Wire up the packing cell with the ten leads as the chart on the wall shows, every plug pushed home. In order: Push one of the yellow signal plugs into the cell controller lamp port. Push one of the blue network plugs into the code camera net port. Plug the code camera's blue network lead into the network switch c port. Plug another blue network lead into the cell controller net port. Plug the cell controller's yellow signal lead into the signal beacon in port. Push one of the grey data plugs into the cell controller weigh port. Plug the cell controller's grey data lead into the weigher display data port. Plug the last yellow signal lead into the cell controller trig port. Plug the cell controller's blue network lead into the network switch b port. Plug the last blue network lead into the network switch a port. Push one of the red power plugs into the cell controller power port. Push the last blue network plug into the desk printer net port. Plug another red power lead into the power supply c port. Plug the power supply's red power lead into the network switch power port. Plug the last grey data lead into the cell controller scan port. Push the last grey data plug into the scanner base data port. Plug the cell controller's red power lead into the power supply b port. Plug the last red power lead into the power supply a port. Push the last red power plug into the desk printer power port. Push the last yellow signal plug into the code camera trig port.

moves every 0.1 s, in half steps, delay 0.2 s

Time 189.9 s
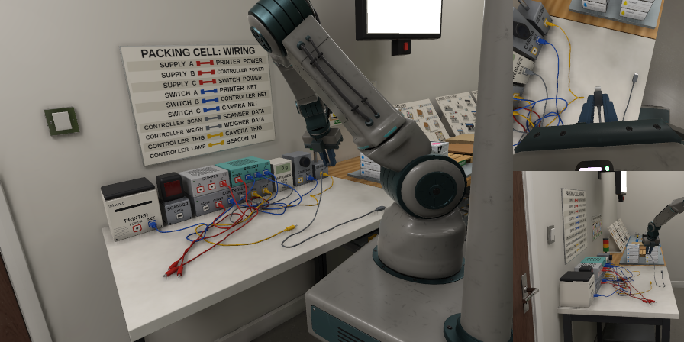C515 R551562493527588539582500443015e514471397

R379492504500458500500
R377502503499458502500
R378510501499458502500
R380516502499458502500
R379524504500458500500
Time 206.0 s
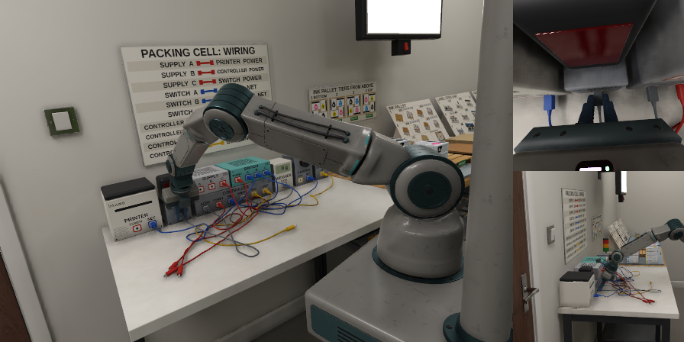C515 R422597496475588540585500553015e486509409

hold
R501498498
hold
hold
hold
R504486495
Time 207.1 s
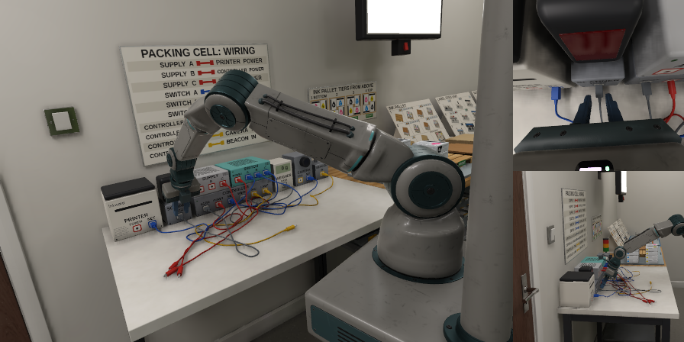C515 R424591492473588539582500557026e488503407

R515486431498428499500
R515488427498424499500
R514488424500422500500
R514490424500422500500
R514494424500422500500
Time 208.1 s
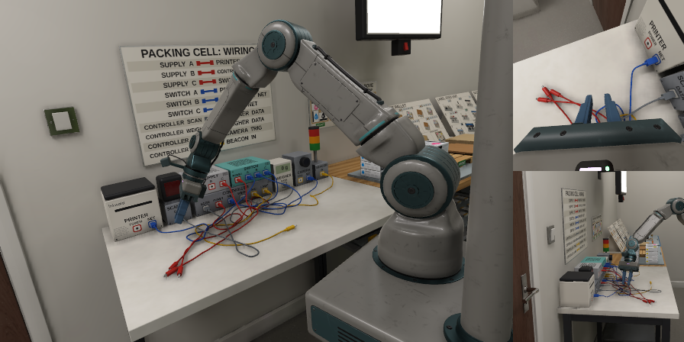C515 R433584453456588485465498594022e518478425

R516508425498424499500
R515510427500424500500
R515514425500422500500
R513514426498424499500
R513520430498430499500
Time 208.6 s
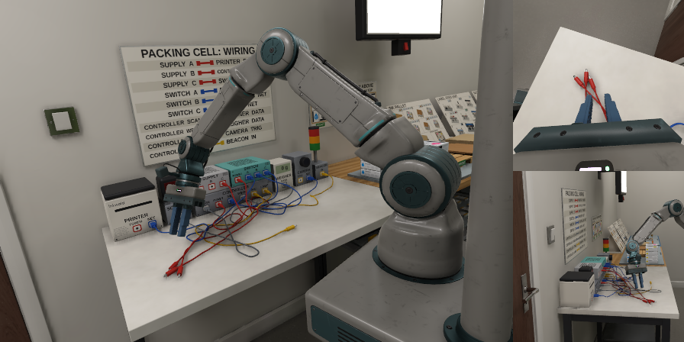C515 R437587433477589460412499548022e516482428

R512524440500440500500
R508528460500460500500
R503528480500478500500
R502518494
hold
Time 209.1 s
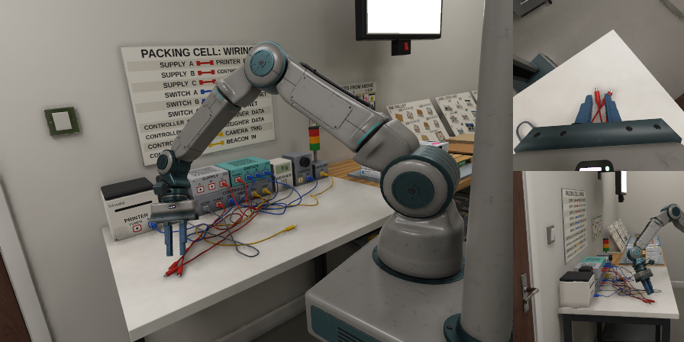C515 R440593418501589454400499497022e509488428

hold
hold
R502504488500498500496
R506512479501496498500e492500486
R505526476501496498500e486508491
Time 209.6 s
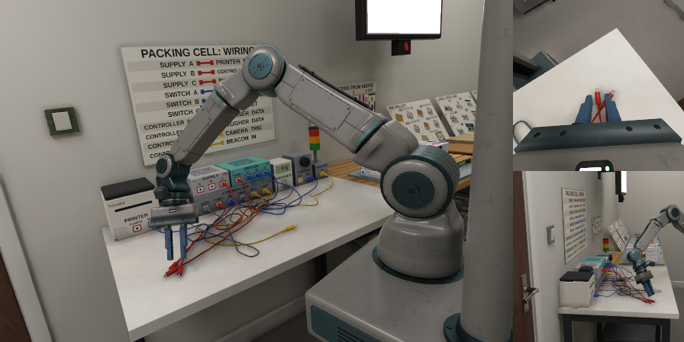C515 R440594418502589454400499495022e508490428

R504538482500496500500e485514499
R502534494
R500522506
R500510517
R498504523
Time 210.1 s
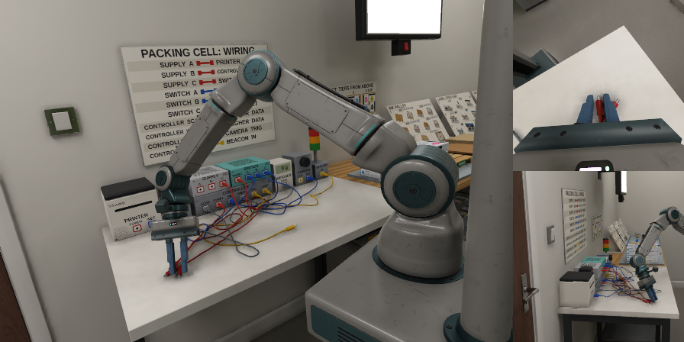C515 R441602414504589454400500492018e505492427

R498500516
hold
R500502500
R500504500500500500482
R500504500
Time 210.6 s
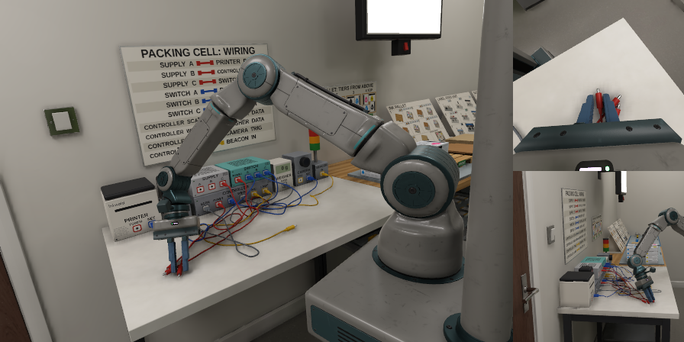C515 R441603417504589454400500492018e505494429

hold
hold
hold
hold
hold
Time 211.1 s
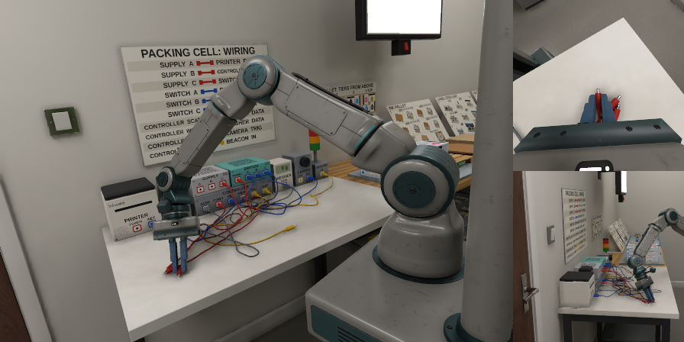C515 R441603417504589454400500492010e504494429

hold
hold
R502490501
R502472501
R500440504500506500500
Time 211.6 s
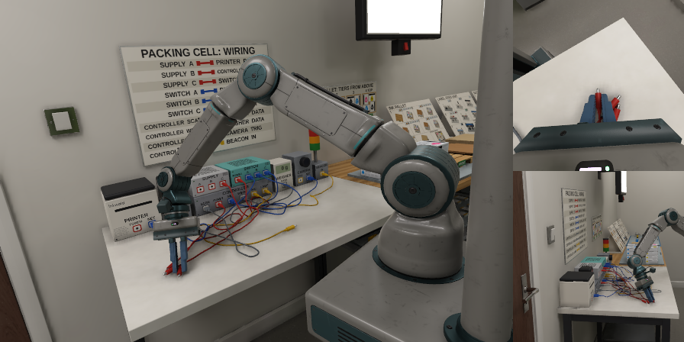C515 R441603417504589454400500492011e504494429

R502414511500512500500
R508404529500526500500
R513408545498542499500
R515428561497558501500
R518448571497566501500e556454493
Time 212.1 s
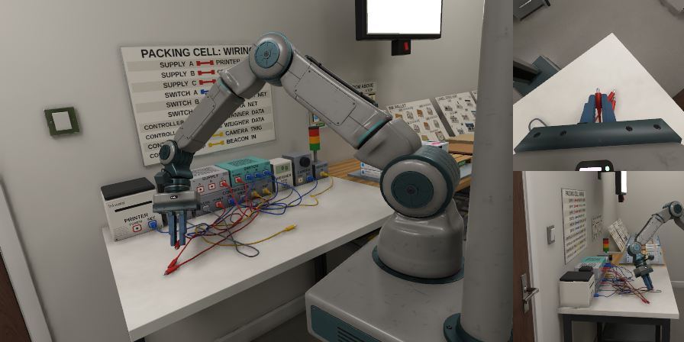C515 R442584421497589454400500506011e512484427

R518462577497570501500e551460489
R518468577497572501500
R519474580498572499500
R519478580500572500500
R519484580501572503500
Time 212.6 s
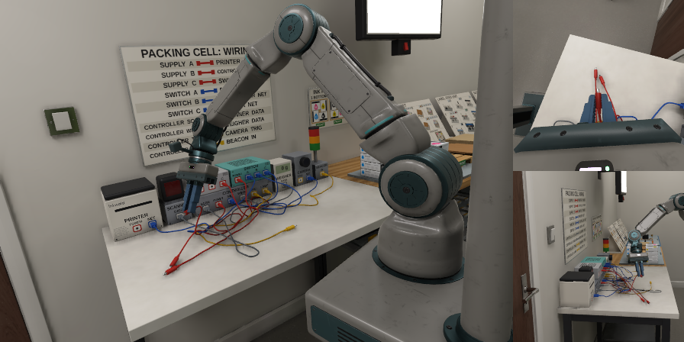C515 R447571441469588463423499564011e527472425

R520488578501574503500
R519492580499574502500
R520496578499574502500
R520502578500572500500
R519506580502572501500
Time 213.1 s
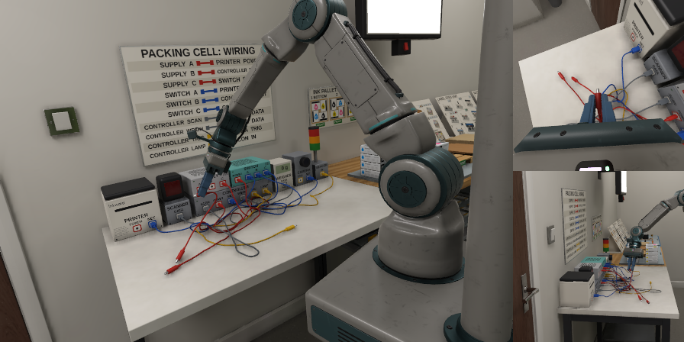C515 R452568463451587491482499598011e535466421

R517512579502574501500
R520516578502574501500
R520520578502572501500
R517524579502572501500
R510530581502568501500e411546471
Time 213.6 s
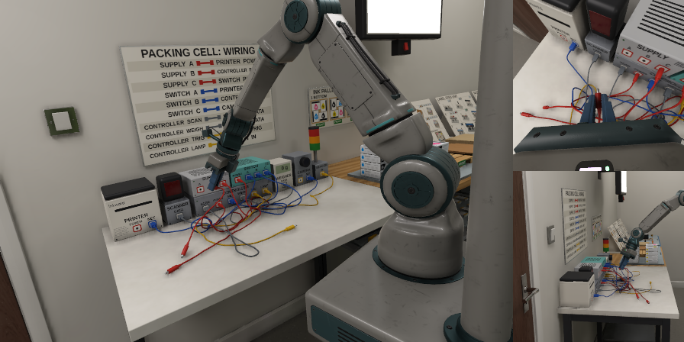C515 R457570484455586525548499588011e531466417

R502530580502558501500e405560479
R490528573502538501500
R481524561502518501500
R482514542503506499500
R486504525
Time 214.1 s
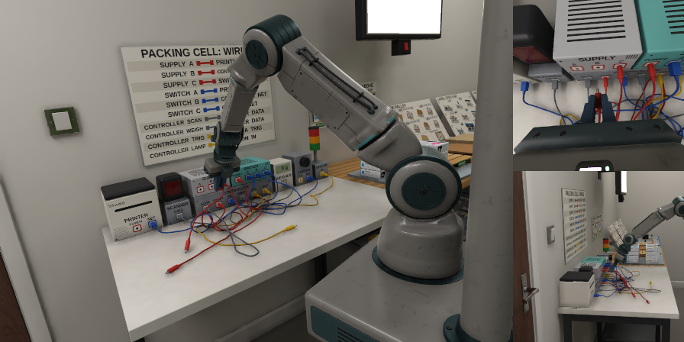C515 R457577504472585544584500554011e510478413

R492500510500500500500
hold
hold
hold
R500500500
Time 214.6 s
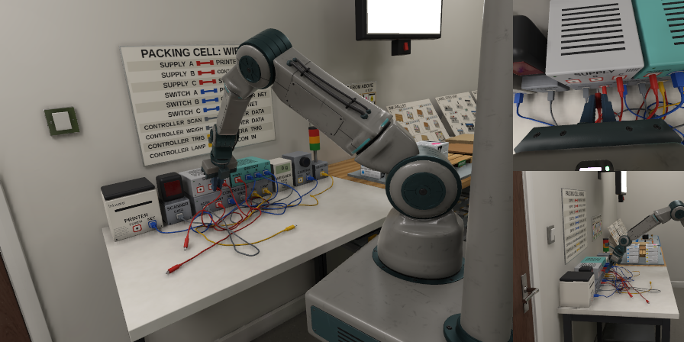C515 R455579509472585545585499553011e506484416

R499500502
R495500507
R491502514
R487502517
R487500517
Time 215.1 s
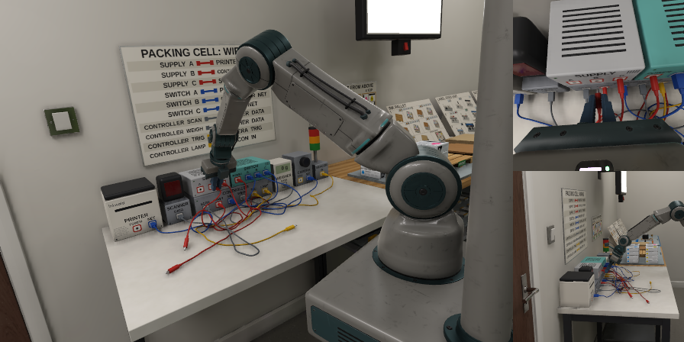C515 R454579510472585545585499553011e506484416

R492498516
R493500512
R495500509
R495500507
hold
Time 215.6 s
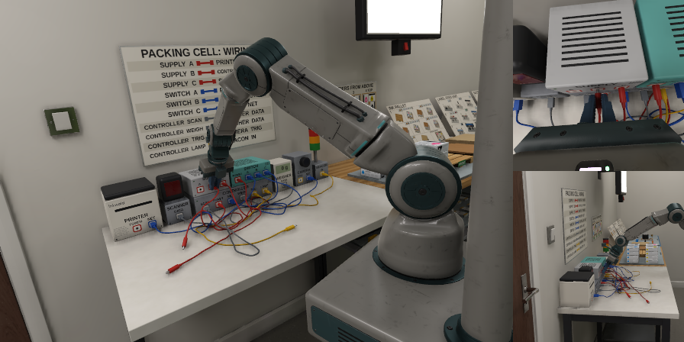C515 R452579513473585545585499553011e504488418

hold
hold
hold
R495500509
R493502512
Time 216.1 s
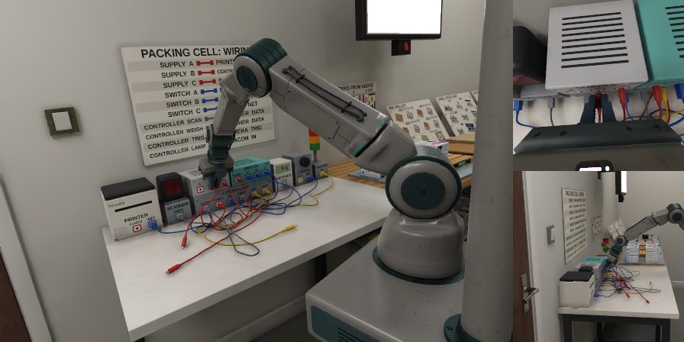C515 R451579514473585545585499553011e504488419

R490502515503500503500
R489502517
hold
R494502511
hold
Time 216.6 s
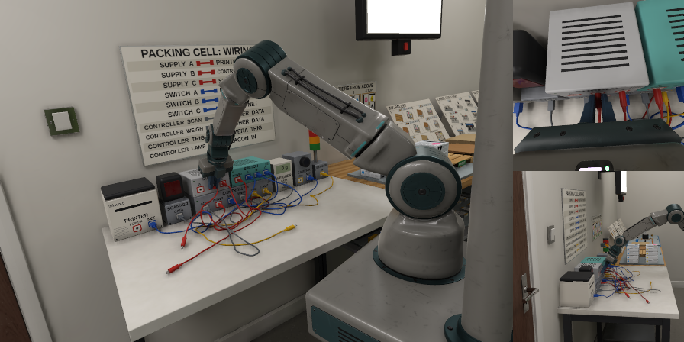C515 R451579515472585545585500553011e503489420

hold
R499500504
R501500498500500500500
R501500496
hold
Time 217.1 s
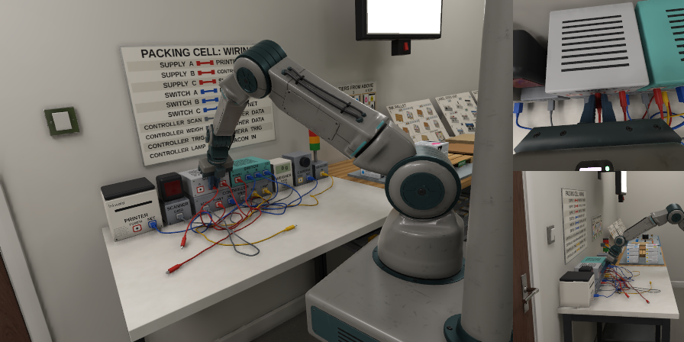C515 R451579515472585545585500553011e504489420

R501500496
hold
hold
R501500496500498500511
hold
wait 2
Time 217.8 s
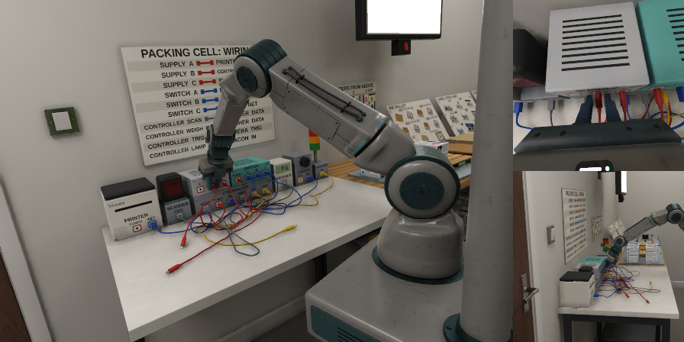C515 R451579514472585545584500554022e504488419

hold
hold
R507486494
R509472486
R510460474500490500500
R506462462498476499500
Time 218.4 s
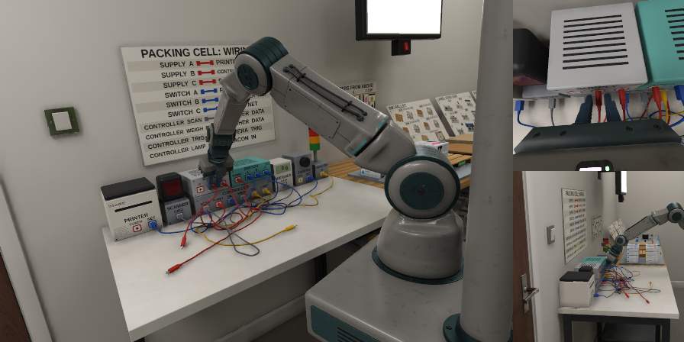C515 R452577513472585545584500554022e504487419

R498476454498454499500
R489494451499436497500
R481502448499426497500e561480548
R478506445498420499500e550492549
R479508443498416499500
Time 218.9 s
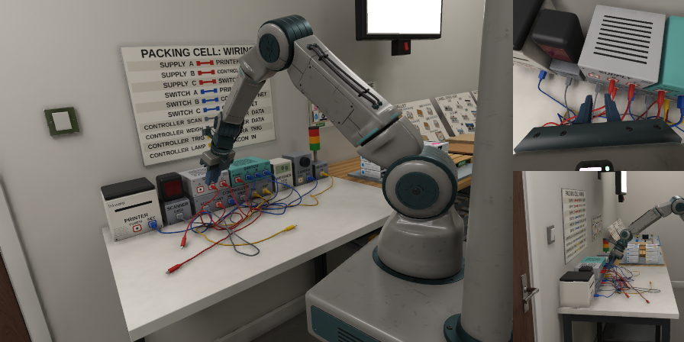C515 R451571502459586531559499581022e517477421

R478510445498416499500
R479514443498418499500
R479518443501418498500
R479518443501418498500
R479518443498418499500
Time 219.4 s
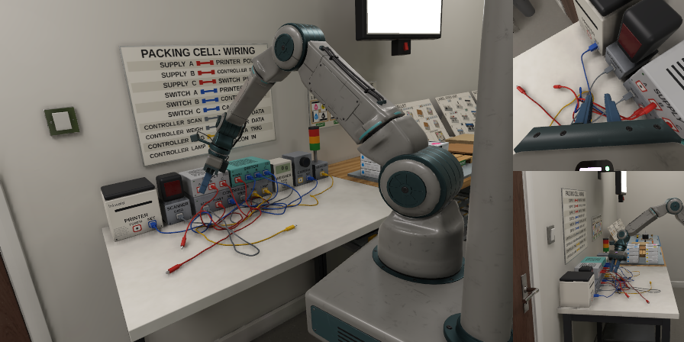C515 R445574487451587494487499599022e526478433

R481522444498418499500
R480524445501418498500
R479526443503420499500
R479528443501420498500e447560506
R479530443501420498500e441564499
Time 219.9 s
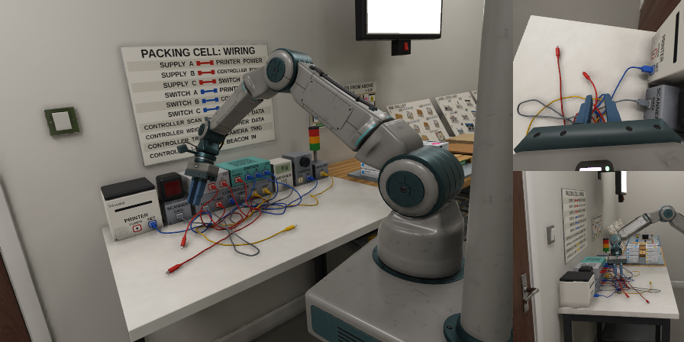C515 R440580472470588463421499562022e520490442

R478532445500420500500e441566493
R481536448502424501500
R483540453502434501500
R489538468500456500500
R495532485500478500500
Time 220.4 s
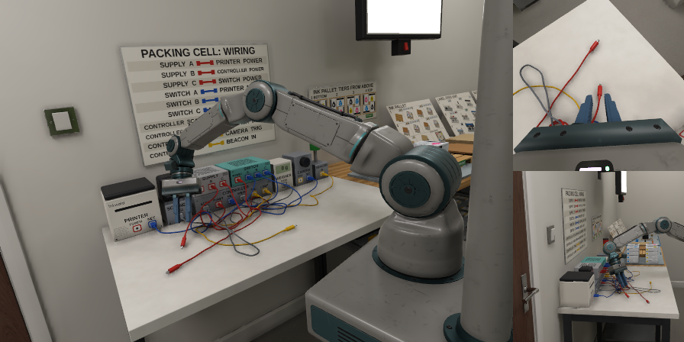C515 R435589457503589454400500494022e505507441

R500518496500492500500
hold
hold
R500500500
R500500500502502501503
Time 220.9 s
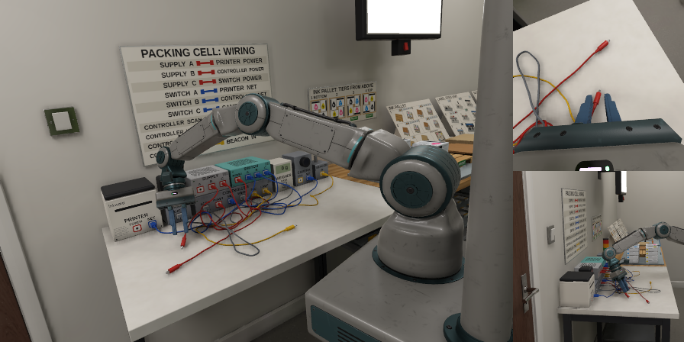C515 R433594454510589455402500478022e500514440

R500498500508506501500
R502496501516510502500
R503494499526516504500
R503492499535522504500
R503492499537524503500
R501496498535524503500
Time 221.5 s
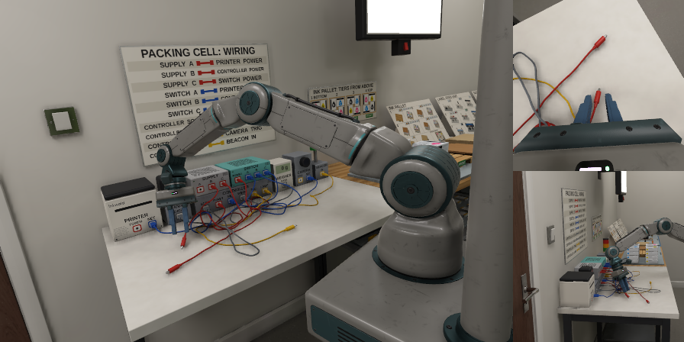C515 R434594454506593465401500485025e502505436

R502500501536522501500
R502502501535520498500
R502516501524516498500
R502530501511508498500
R501536503504502500500
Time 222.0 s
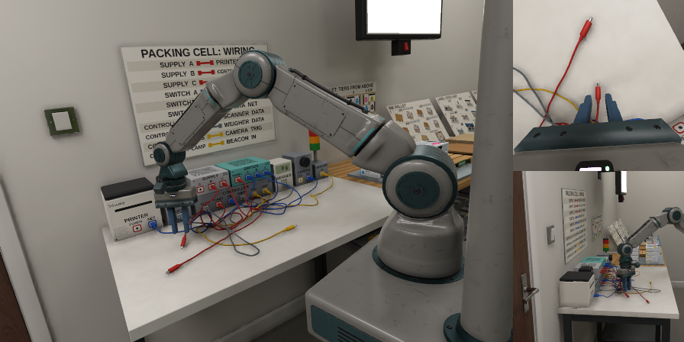C515 R434593454499600497400500506025e503491422

R500530500
R500518500500500500500
R500506500500500500475
R500500500
hold
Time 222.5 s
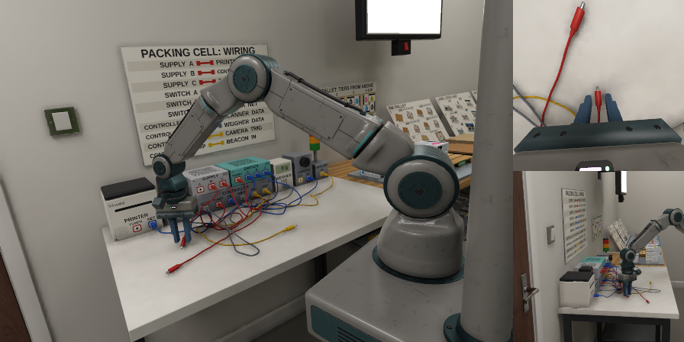C515 R434600454500600502401500510025e500493420

hold
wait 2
R500484500
R502464501500502500500
R504440506498512499500
R506426513494524500500
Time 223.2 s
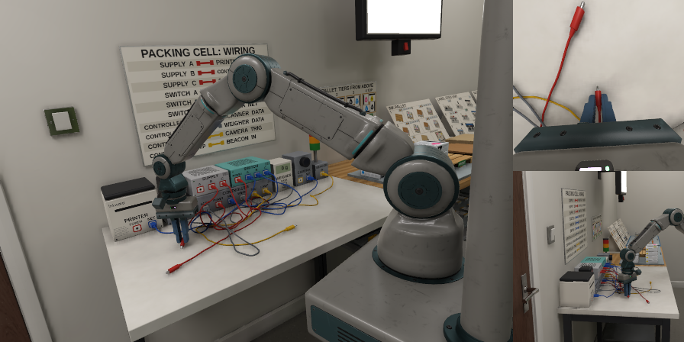C515 R434599454500600502401499510010e500492420

R510430525490544503500
R516446536487562506500e521484508
R519462541485574507500
R519468541486578510500
R520472544487580512500
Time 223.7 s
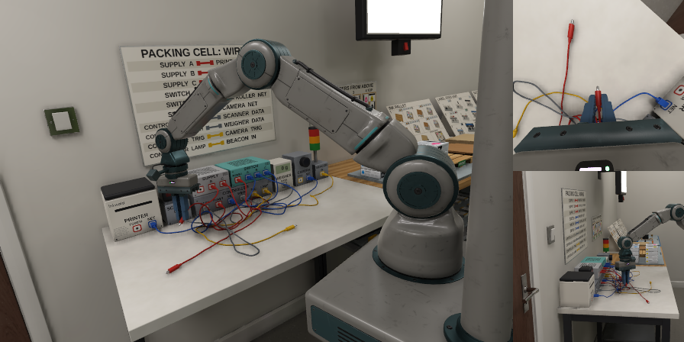C515 R436583459497600496409499541010e506486420

R520476544489580513500
R520480544493580514500
R520482544494580515500
R520484544496580518500
R520490544499580519500
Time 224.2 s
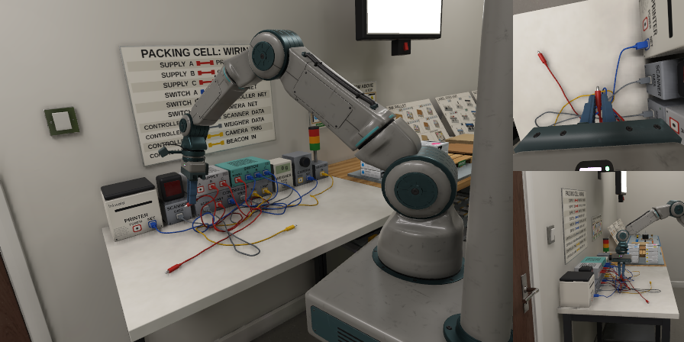C515 R441576471480598493461499592010e513481422

R521496542502580518500e507478471
R519496541504578517500
R518500543507578515500
R518504543510580514500
R514512548510576512500
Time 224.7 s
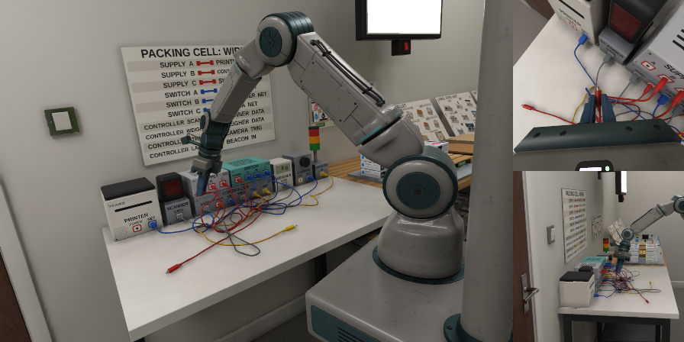C515 R447573482465593513534499594010e517475417

R506518552509568510500
R492522555509546505500
R480520554506524502500
R479514544502510501500
R487506529
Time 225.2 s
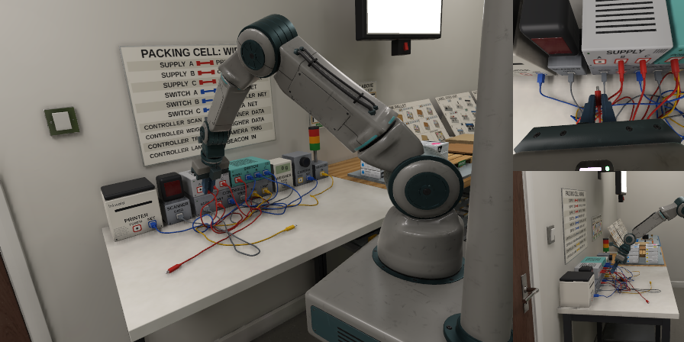C515 R449576495472587541583500556011e506480408

R493500512
hold
hold
hold
hold
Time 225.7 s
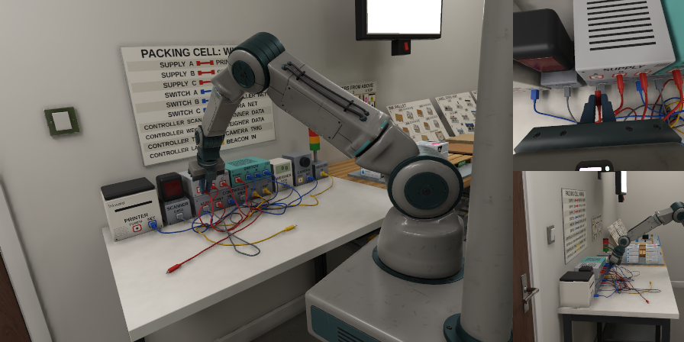C515 R445578502474587543585500553011e502486411

R495500507
R491500514
R489500519
R489498519
R492500516
R493500512
